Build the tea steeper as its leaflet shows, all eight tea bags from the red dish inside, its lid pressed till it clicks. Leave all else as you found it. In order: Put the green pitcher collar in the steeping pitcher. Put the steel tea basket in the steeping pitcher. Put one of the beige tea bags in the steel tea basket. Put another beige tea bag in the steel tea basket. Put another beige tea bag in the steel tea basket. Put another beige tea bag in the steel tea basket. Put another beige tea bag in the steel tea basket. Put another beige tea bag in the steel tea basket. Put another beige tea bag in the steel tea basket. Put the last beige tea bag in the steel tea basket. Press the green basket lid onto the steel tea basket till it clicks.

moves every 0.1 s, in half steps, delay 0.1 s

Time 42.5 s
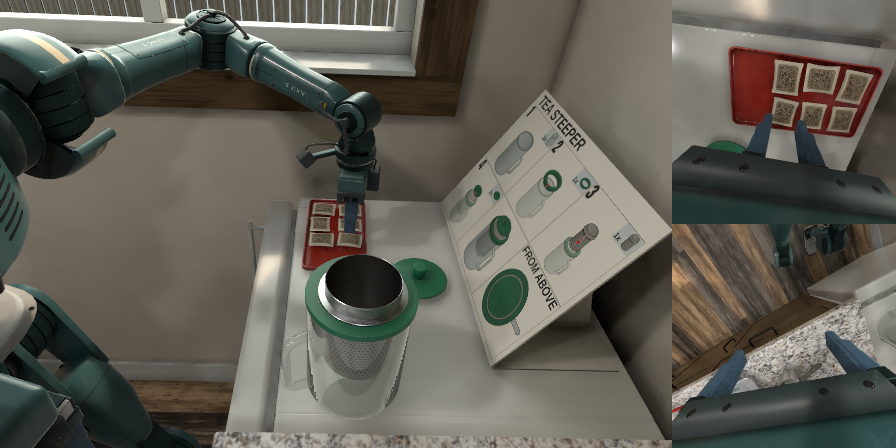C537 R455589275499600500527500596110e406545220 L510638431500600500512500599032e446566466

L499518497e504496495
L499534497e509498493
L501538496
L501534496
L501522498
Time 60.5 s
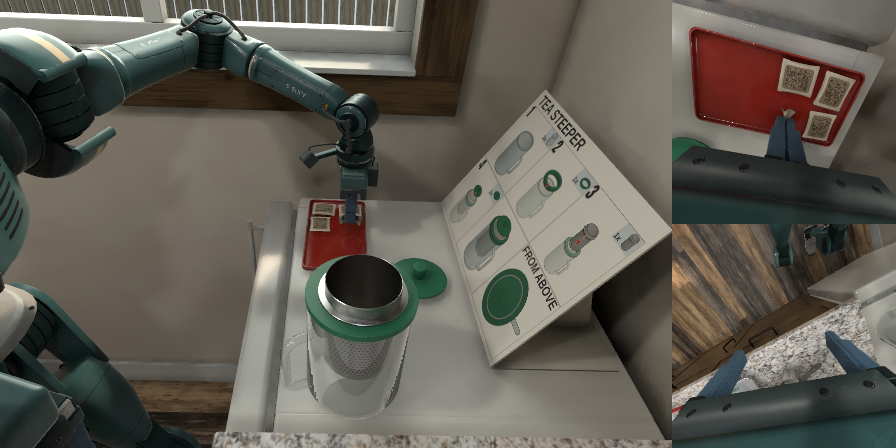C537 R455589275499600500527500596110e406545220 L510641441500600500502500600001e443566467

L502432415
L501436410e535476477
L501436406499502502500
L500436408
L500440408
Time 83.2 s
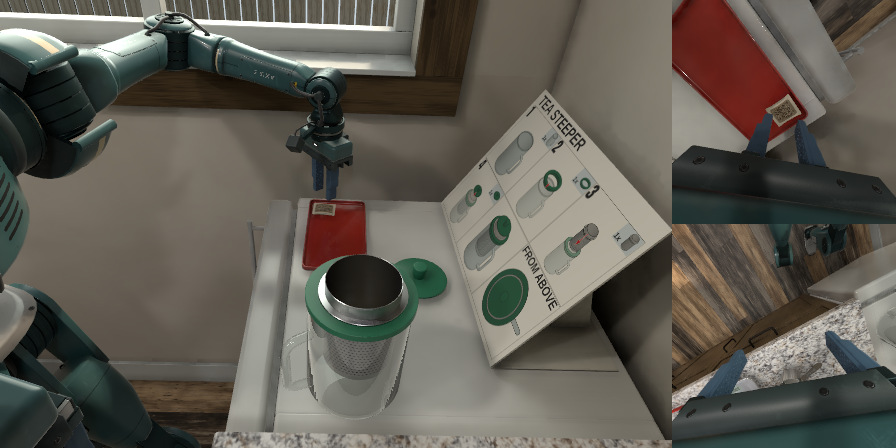C537 R455589275499600500527500596110e406545220 L497637456500600500438500579032e425570474

hold
hold
L501500498
hold
L501500498
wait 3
L500520500
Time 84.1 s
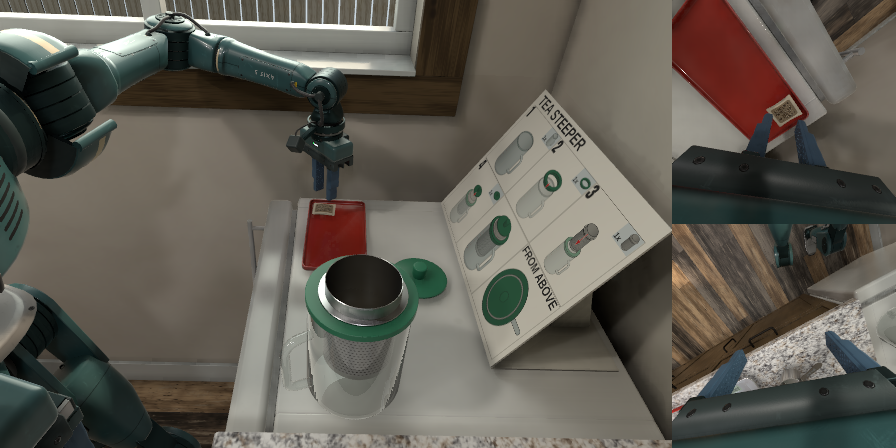C537 R455589275499600500527500596110e406545220 L497637455500600500438500579032e425570474

L498538499
L498542499
L501534498
L501524498
L500514500500500500468
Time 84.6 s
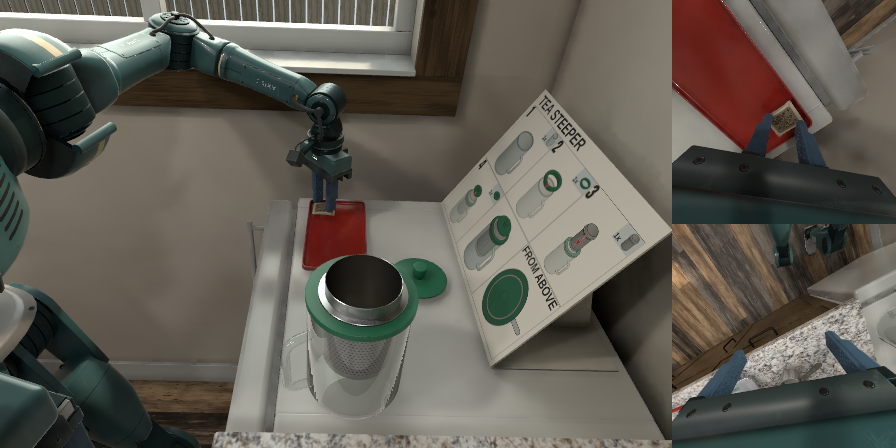C537 R455589275499600500527500596110e406545220 L496644455500600500439500579032e427569473

L500508500
hold
L500502500
hold
hold
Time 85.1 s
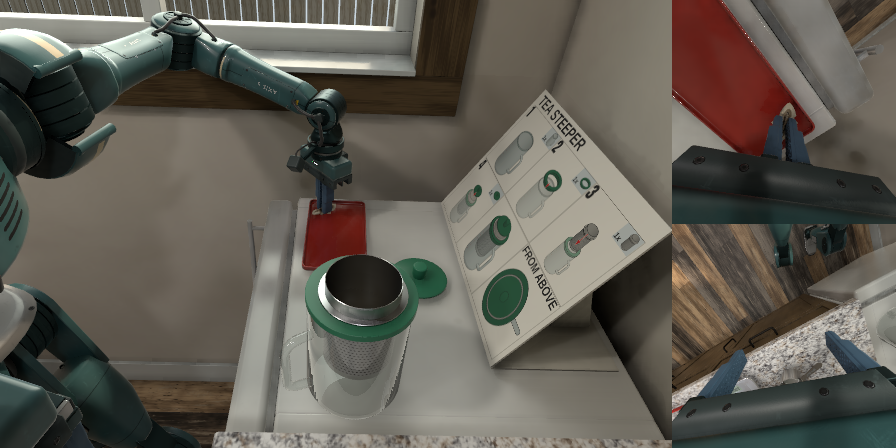C537 R455589275499600500527500596110e406545220 L497647455500600500439500579002e428569473

hold
hold
L500498500
L500472496
L502444484
L505430455
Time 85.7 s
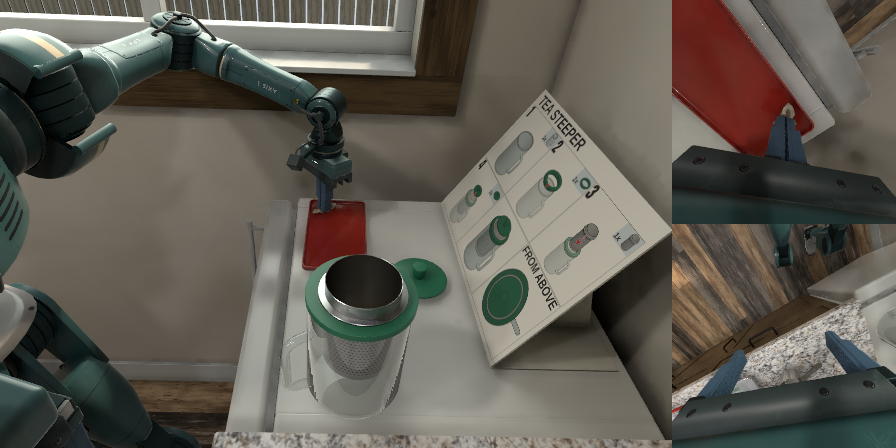C537 R455589275499600500527500596110e406545220 L497645455500600500439500579001e427569473

L510430426
L513436413
L514440406
L513444404
L513444404
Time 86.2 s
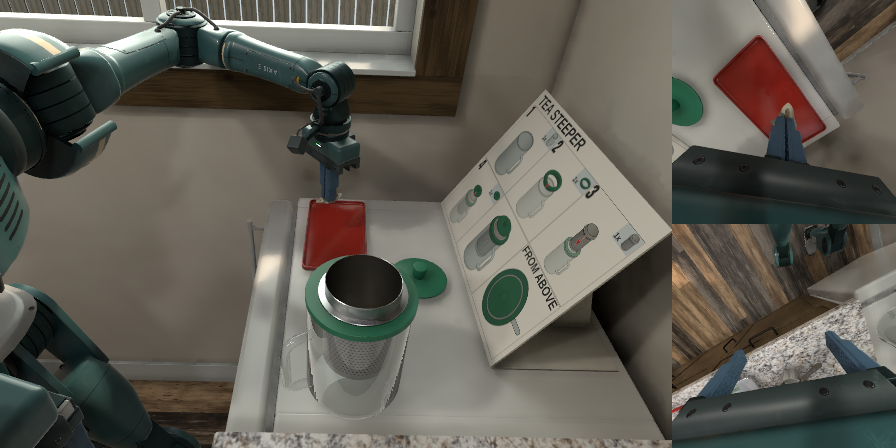C537 R455589275499600500527500596110e406545220 L499627436500600500438500579001e433567472

L513444404e560466468
L513444404e562456464
L514444406500500500500e561456460
L514444406
L514444406
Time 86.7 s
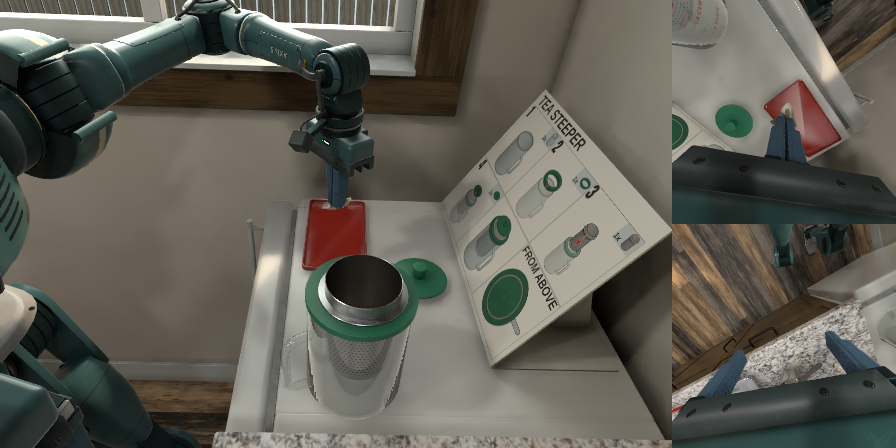C537 R455589275499600500527500596110e406545220 L503612410501600500438500579001e449557463

L513446404500502500500
L513448402
L514452400
L516460396e551460421
L514470394e547464415
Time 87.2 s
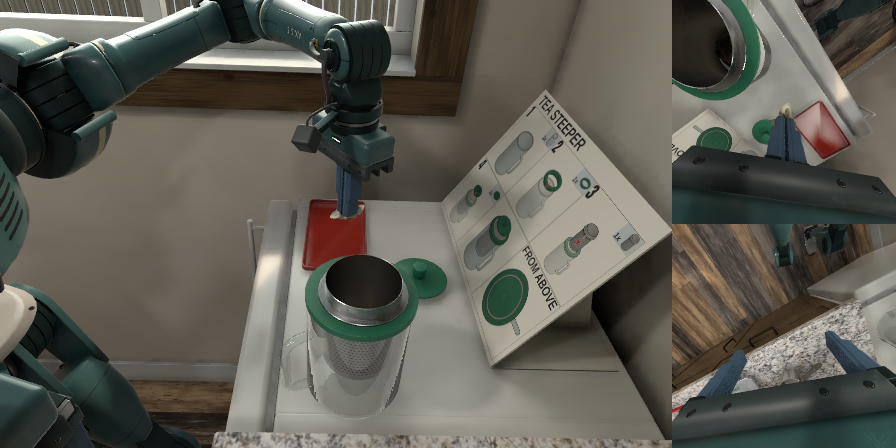C537 R455589275499600500527500596110e406545220 L507598384500600501439500579001e465547446

L514478394e541470413
L515486398
L512494416
L507500438
L504502467
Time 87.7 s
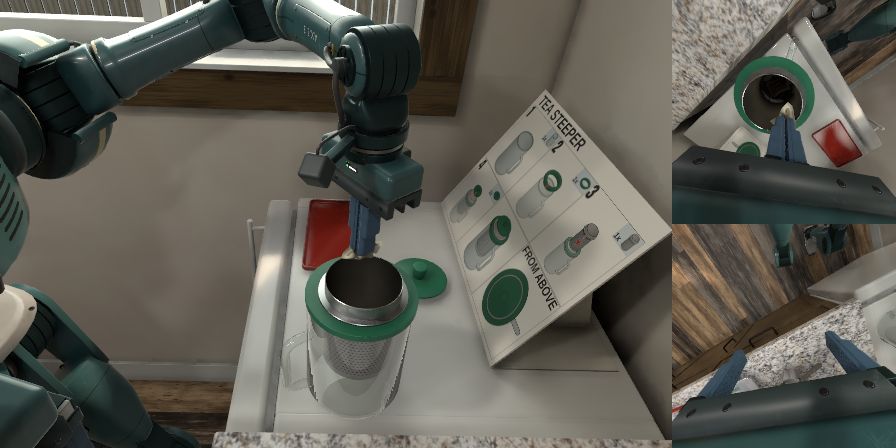C537 R455589275499600500527500596110e406545220 L511592358500600501439500579001e476540424

hold
hold
hold
L500498500499500502500
hold
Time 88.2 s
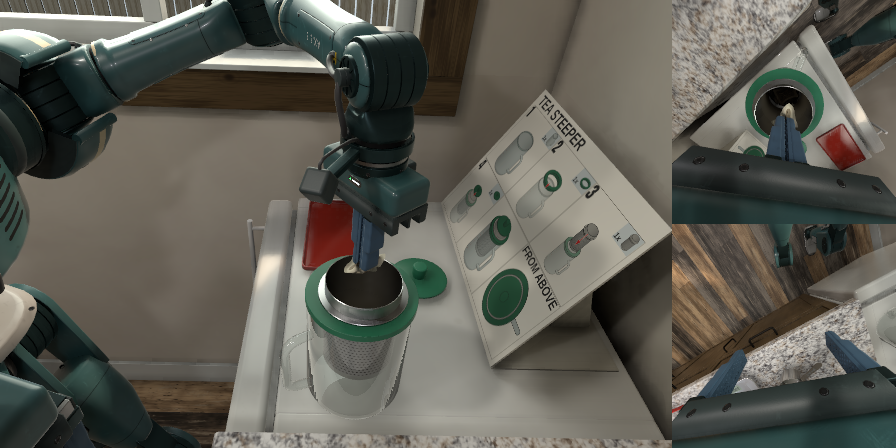C537 R455589275499600500527500596110e406545220 L511593354501600500439500579001e477540420

L500512500
L502536501
L502556501
L502568501
L502564501
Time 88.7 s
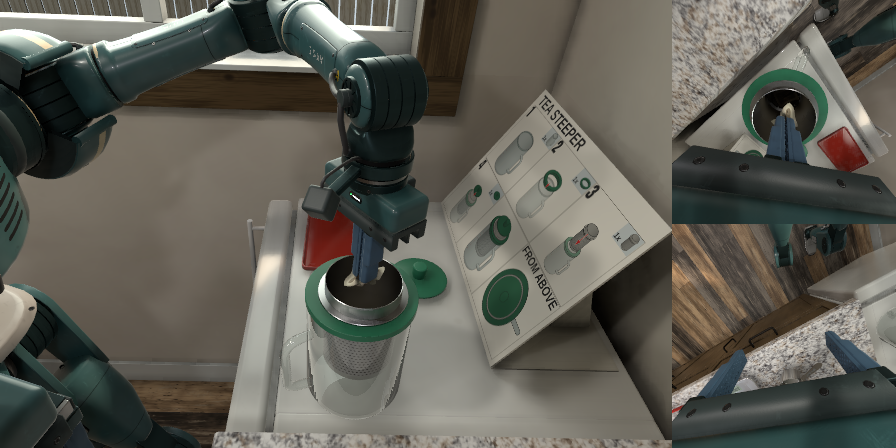C537 R455589275499600500527500596110e406545220 L511599354500600500439500579001e478543420

L502552501e504514500
L500534500501500498525
L501514498
hold
hold
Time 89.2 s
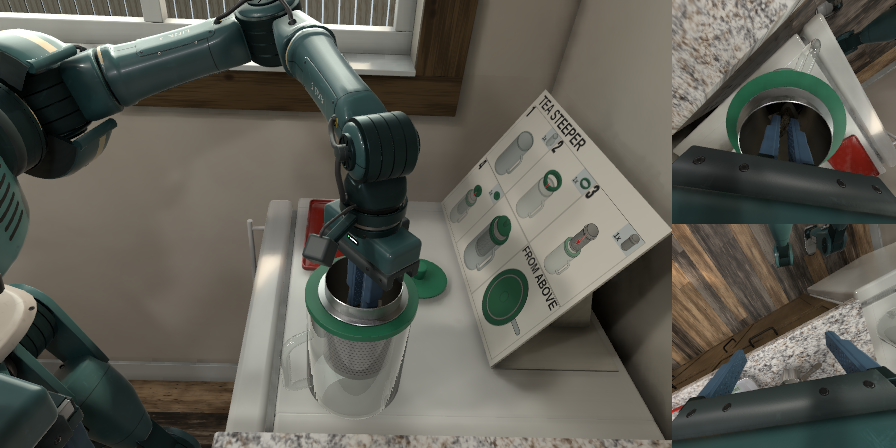C537 R455589275499600500527500596110e406545220 L512611354500600501439500579017e479547420

hold
hold
L499484502
L499454502
L502426505500500500524
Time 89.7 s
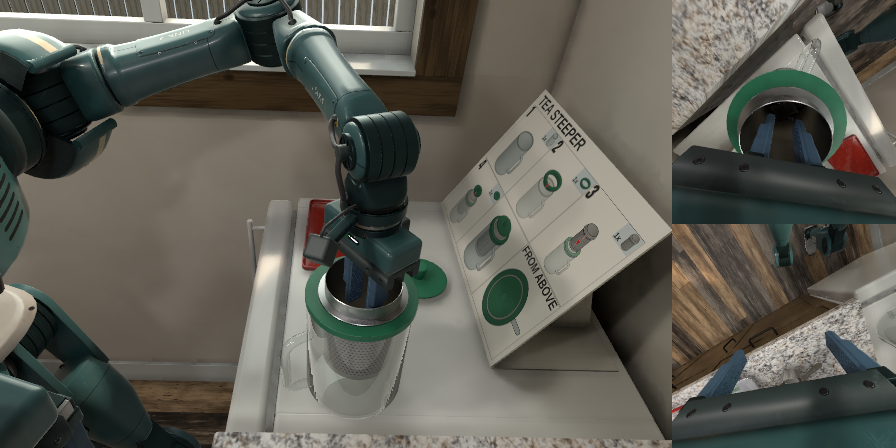C537 R455589275499600500527500596110e406545220 L512610354500600501439500579026e479546420

L506412513499502502500
L519424538499506502500
L535456568500512500500
L547490588500516500500
L551514594498516499500e486516546
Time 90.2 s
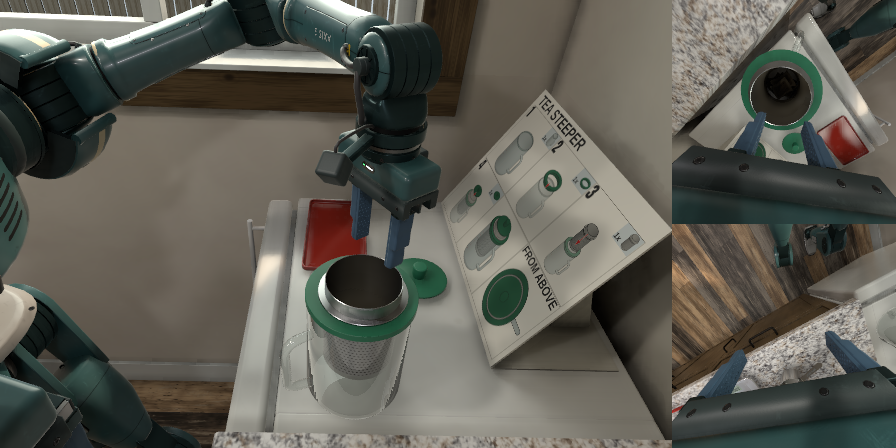C537 R455589275499600500527500596110e406545220 L516592362500600500442500582050e476541425

L548536586500516500500e489520539
L542554577500516500500
L539570569500514500500
L538578567501514498500
L537578564501514498500
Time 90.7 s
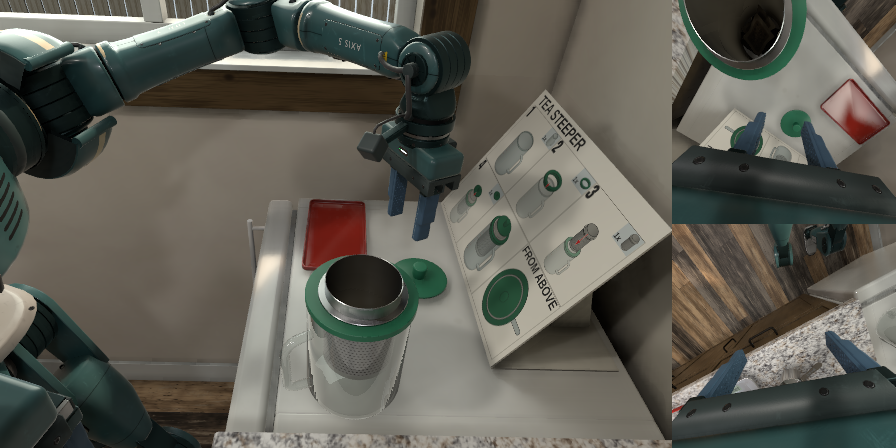C537 R455589275499600500527500596110e406545220 L528602384499600500455500589050e473548435

L536578566500514500500
L534576565500514500500
L535574563499514497500
L529568552499512497500
L518560531500508500500
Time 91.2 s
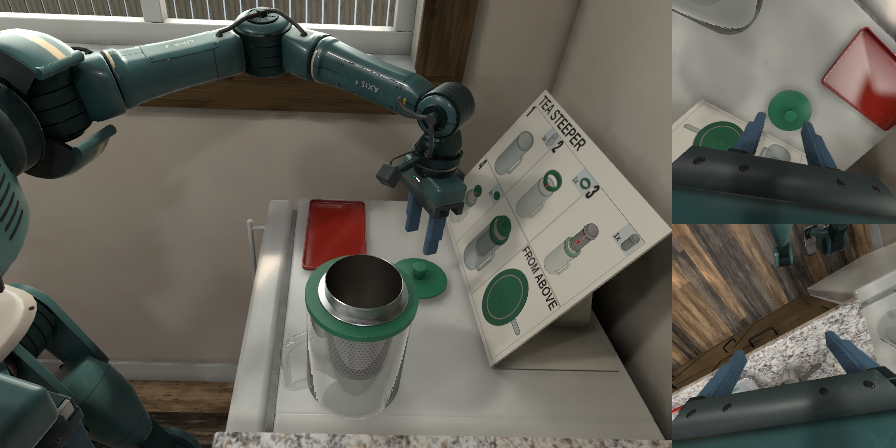C537 R455589275499600500527500596110e406545220 L537623402499600500468500595050e473558439

L508540512
L503518503
L500504500501500498500
L498500499
hold
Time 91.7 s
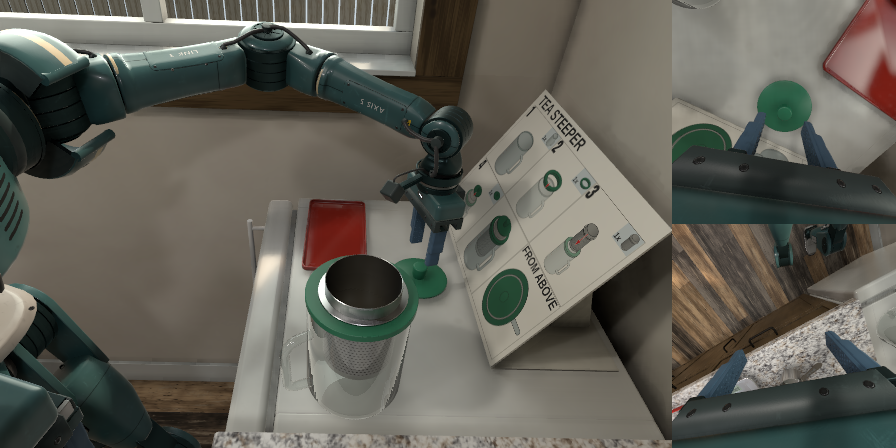C537 R455589275499600500527500596110e406545220 L540632406499600500471500596050e474563438

hold
L502524501e505502493
L502550501
L502556501
L500546500
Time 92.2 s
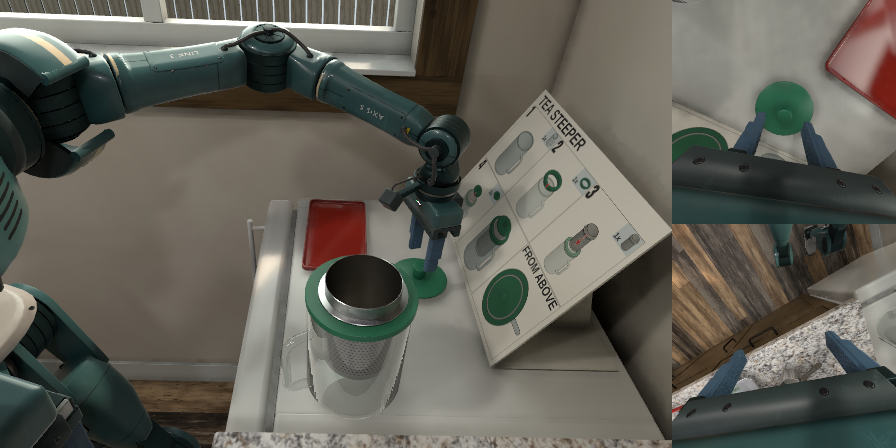C537 R455589275499600500527500596110e406545220 L540637406500600500471500596050e474564437

L501530498
L501518498
hold
L500502500
L500500500500500500460
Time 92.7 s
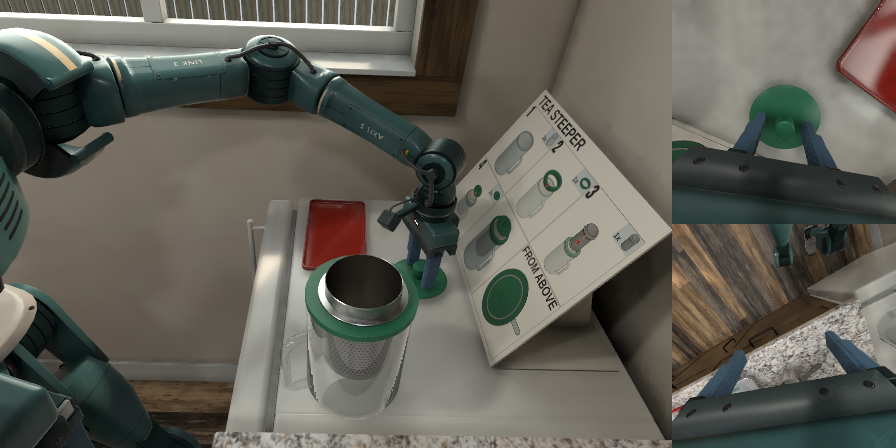C537 R455589275499600500527500596110e406545220 L540645406500600500471500596050e475567436

L500500500500498500460
L500500500500500500460
L500500500500500500464
hold
hold
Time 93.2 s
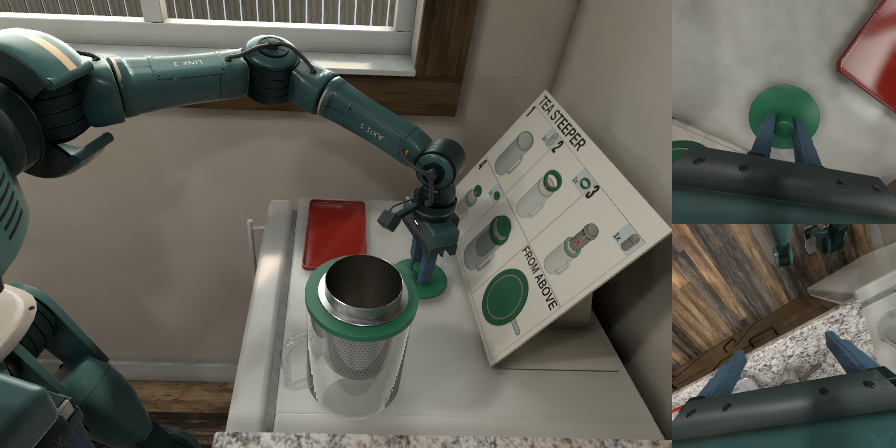C537 R455589275499600500527500596110e406545220 L540645406500600500471500596024e475567436

L500494500
L497468497
L495438491
L486414477
L478406463
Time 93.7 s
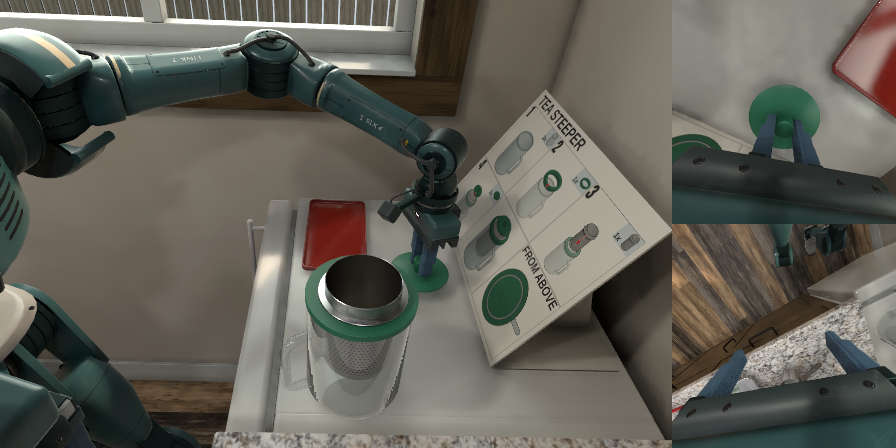C537 R455589275499600500527500596110e406545220 L539638405500600500471500596023e474564438

L474404453
L470404447
L468406444e501454487
L470408445
L468406444
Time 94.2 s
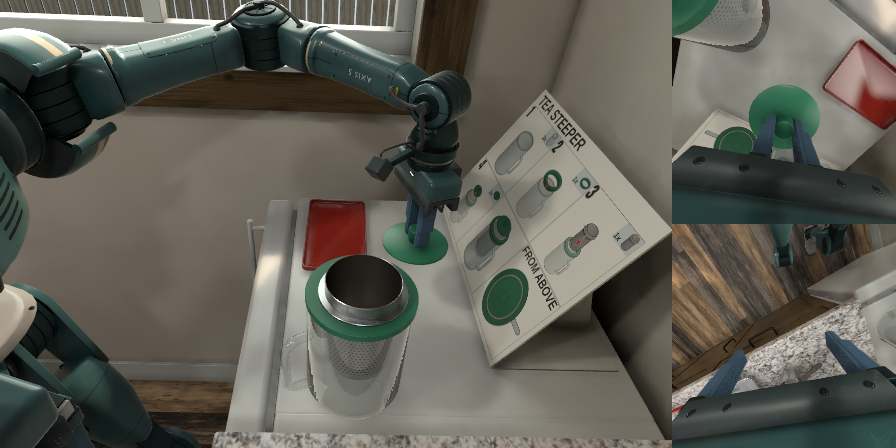C537 R455589275499600500527500596110e406545220 L533613393500600500471500596023e473553438

L468408444499502502500
L468408444
L469412442
L464424434502500501500
L457442420e504460457
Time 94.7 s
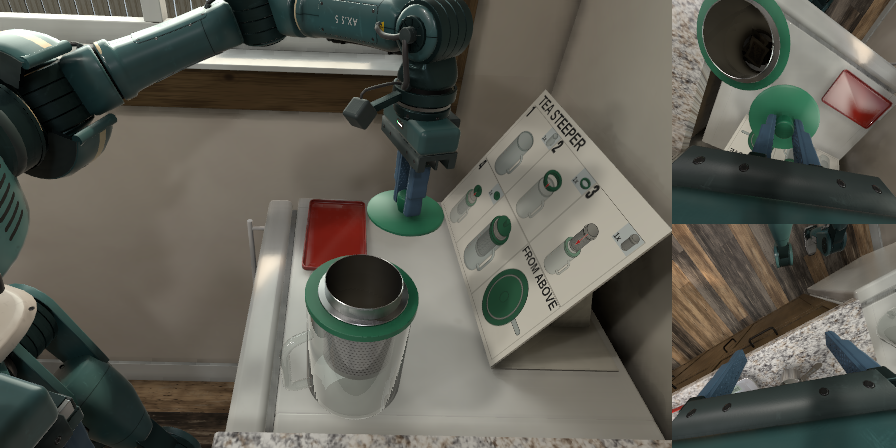C537 R455589275499600500527500596110e406545220 L524588378500600500471500596023e473543432

L452466410
L451488412
L463508431
L477518456
L490514481
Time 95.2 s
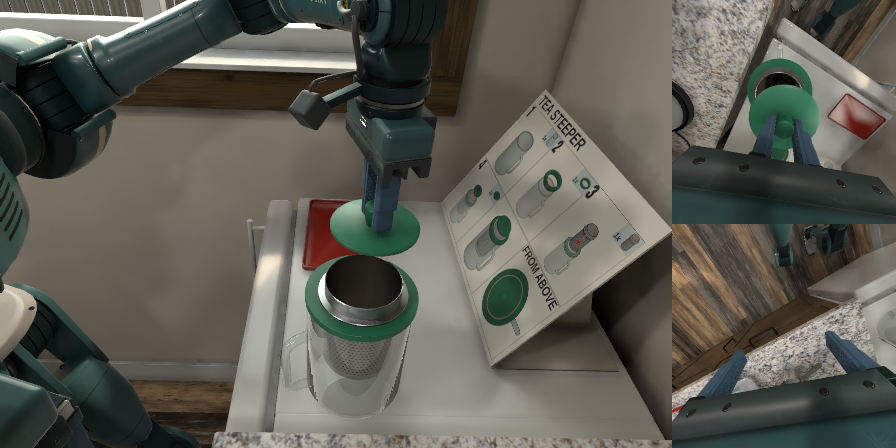C537 R455589275499600500527500596110e406545220 L513581356500600501471499596023e476536420

L496506494
hold
hold
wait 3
L501500503
hold
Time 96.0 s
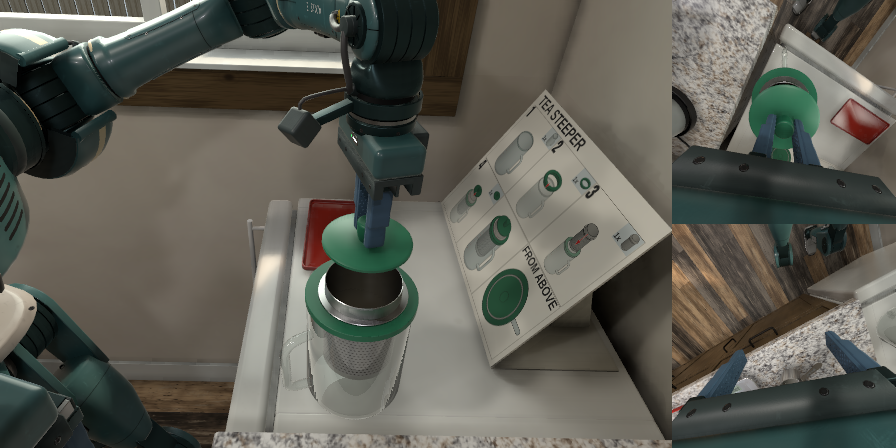C537 R455589275499600500527500596110e406545220 L512582354500600500471500596023e476537419

hold
hold
L501524498
L501546496
L503552497
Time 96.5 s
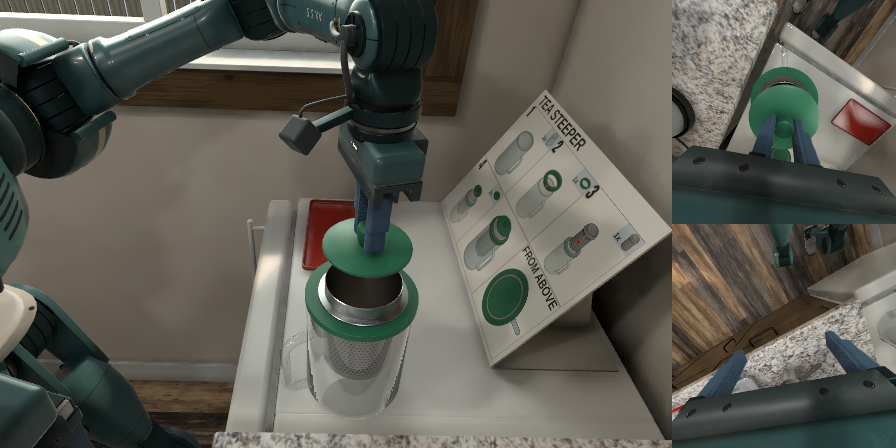C537 R455589275499600500527500596110e406545220 L512586354500600500471500596023e476538419

L501546498
L500534500
L500524500e499502502
L500520500
L501518498
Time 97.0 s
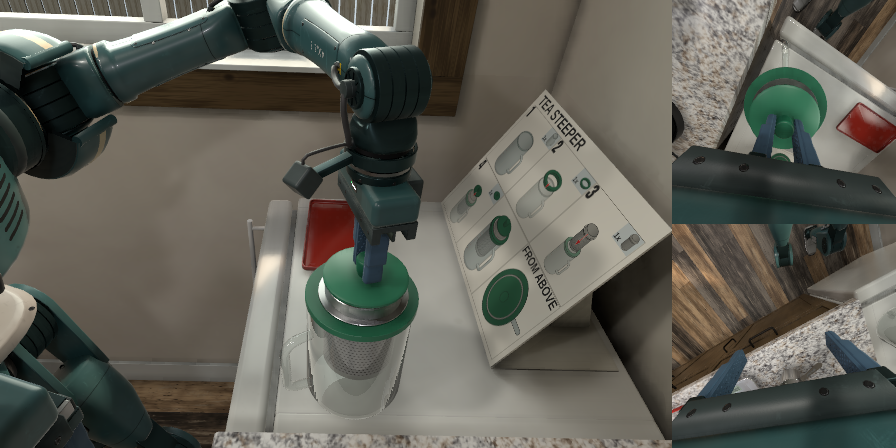C537 R455589275499600500527500596110e406545220 L512595354500600500471500596023e478542420

L502518501
L502522501
L502524501
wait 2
L502512501
L502502501
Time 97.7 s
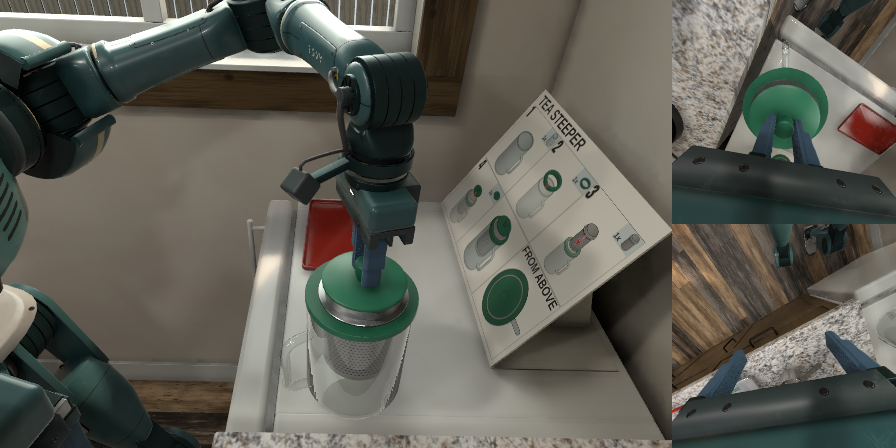C537 R455589275500600500527500596110e406545220 L512597354500600500471501596023e478542420

L502492501500500500500
L502482501
L500482500
hold
hold
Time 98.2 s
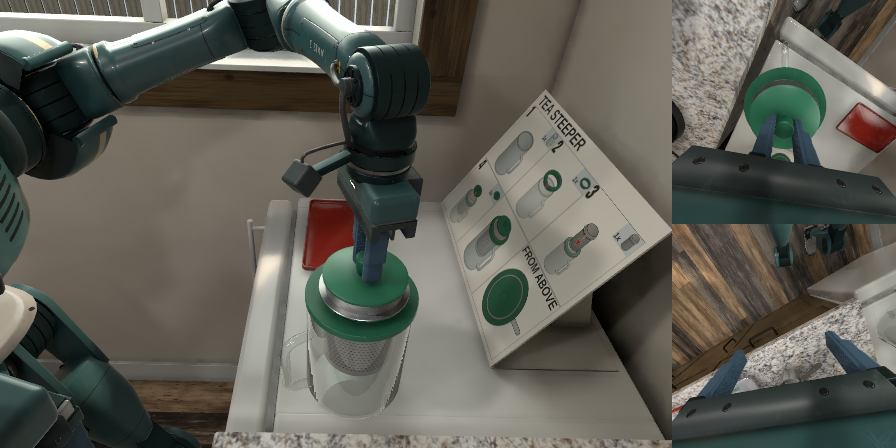C537 R455589275499600500528500596110e406545220 L512595354500600500471500596023e477542420

hold
hold
hold
hold
hold
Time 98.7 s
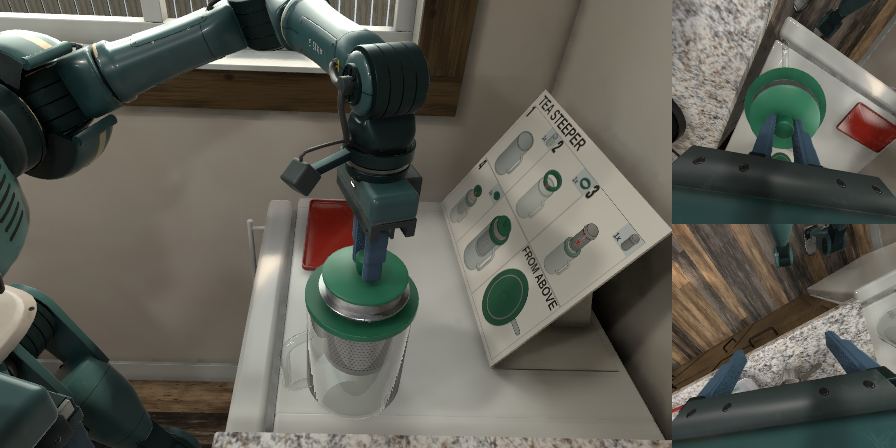C537 R455589275499600500527500596110e406545220 L512595354500600500471500596023e477541421

L500506500
L500514500
L502514501
L502510501500500500532
hold
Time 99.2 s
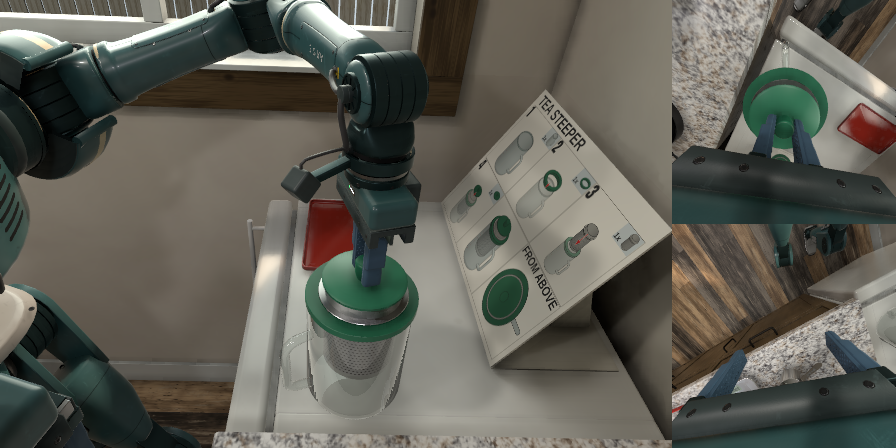C537 R455589275499600500527500596110e406545220 L512597354500600500471500596023e478542421

hold
hold
hold
hold
L500496500
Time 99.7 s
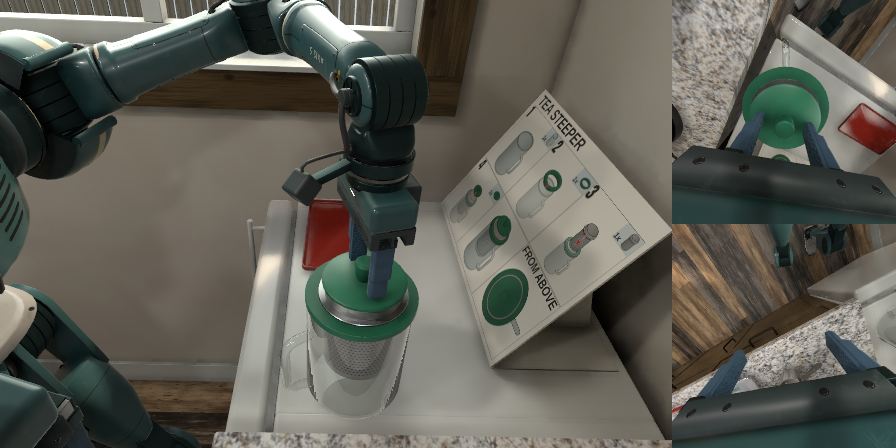C537 R455589275499600500527500596110e406545220 L512597354500600500471501596055e478543421

L498474499
L496450500500500500525
L482430501
L464426503
L440438504e478462517
